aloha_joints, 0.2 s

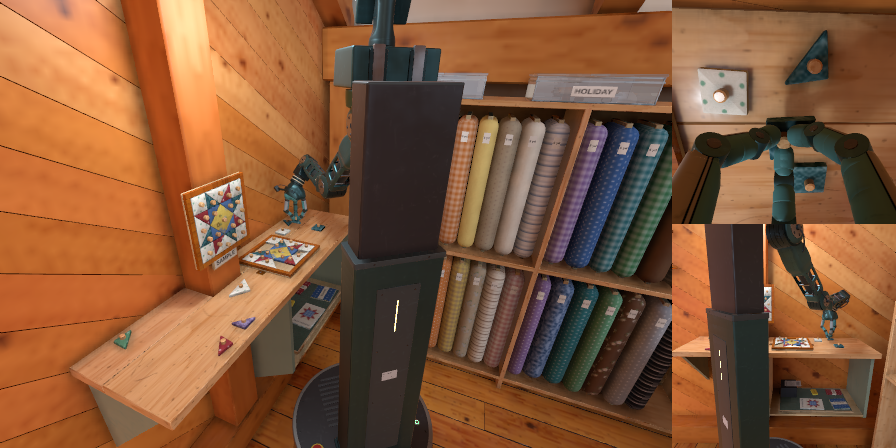R joints -8 39 62 40 -105 85, 565 138 58, 5 0 -100, 38 -93 2, 8, tips 0 -12 151, 11 6 151, -11 6 151. Torso joints 682. Base. Camera -746 324 635, 87 -25 -42, -27 -96 1
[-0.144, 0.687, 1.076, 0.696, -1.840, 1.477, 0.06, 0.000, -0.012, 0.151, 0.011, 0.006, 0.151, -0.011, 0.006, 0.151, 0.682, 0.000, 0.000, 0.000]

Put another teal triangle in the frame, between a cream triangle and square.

[-0.160, 0.660, 1.142, 0.674, -1.872, 1.382, 0.00, 0.000, -0.005, 0.147, 0.001, 0.000, 0.145, 0.000, 0.000, 0.145, 0.682, 0.000, 0.000, 0.000]
